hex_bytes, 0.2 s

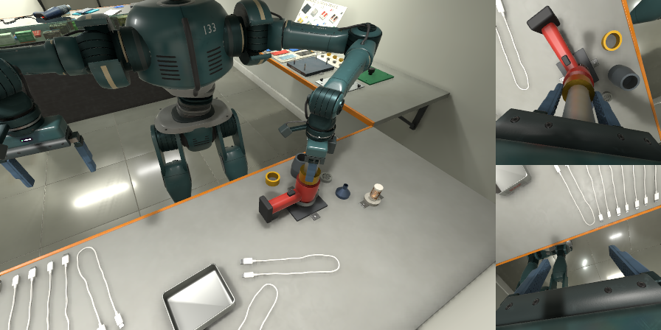R -406 374 370, 0 100 0, -93 0 -37, 110. L 170 488 489, 0 100 0, 24 0 97, 57. Base. Camera 642, -1 69 72, 100 1 0

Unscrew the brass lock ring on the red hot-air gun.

8008008008008008000008028037FF7F67FC2A493E800800800
